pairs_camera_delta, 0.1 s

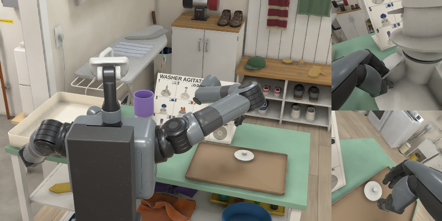R 291 53 2012, 0 89 46, 100 -3 6, 36, tips 16 21 123, 26 73 125, 6 73 125, -13 40 67. L -175 141 2146, 42 87 24, -41 42 -81, 0, tips 17 -38 123, 24 -54 124, 6 -54 124, -13 -54 120. Base. Camera 1161, 1 -89 -46

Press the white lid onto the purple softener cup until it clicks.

R: position x=+45 y=+36 z=+14 rotation rx=+0.0 ry=+4.4 rz=+2.3 grip=+1 thumb thumb_x=+0 thumb_y=+0 thumb_z=+0 index index_x=+0 index_y=+0 index_z=-1 middle middle_x=+0 middle_y=+0 middle_z=+0 ring ring_x=+0 ring_y=+0 ring_z=+0 | L: position x=+0 y=+2 z=+1 rotation rx=-0.2 ry=-0.1 rz=+0.1 thumb thumb_x=+7 thumb_y=-37 thumb_z=-21 index index_x=-2 index_y=+26 index_z=-14 middle middle_x=+0 middle_y=+13 middle_z=-7 ring ring_x=+0 ring_y=+4 ring_z=-2 | base forward=+0 left=+0 turn_left=+0.0
